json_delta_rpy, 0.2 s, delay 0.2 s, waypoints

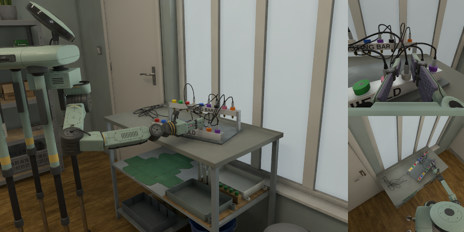R 842 -119 888, 89 45 2, 45 -89 1, 24. Base. Camera 676 -1476 1313, 3 96 -27, 100 -4 -4

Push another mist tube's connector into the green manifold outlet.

{"arm": {"position": {"x": -28.6, "y": 11.0, "z": 64.4}, "rotation": {"roll": -5.9, "pitch": 11.4, "yaw": -9.3}, "grip": 0.19}, "base": {"forward": 0.0, "left": -0.2, "turn_left": 0.0}}
